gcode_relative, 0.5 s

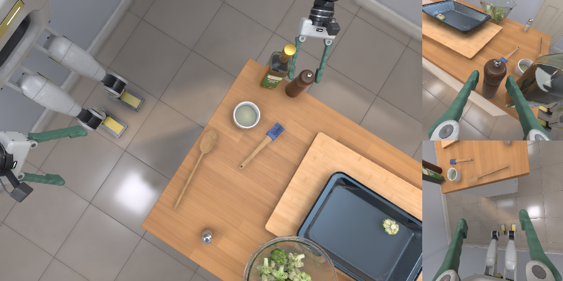R 411 -140 315, 32 27 -91, 5 -96 -27, 124. L 804 413 125, 34 -74 -58, -91 -42 0, 66. Camera 706 25 1019, -4 7 -100, 84 54 0

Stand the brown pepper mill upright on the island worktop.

T1 G91 G1 X0.0 Y-0.2 Z0.0
T2 G91 G1 X5.5 Y-11.6 Z-9.0
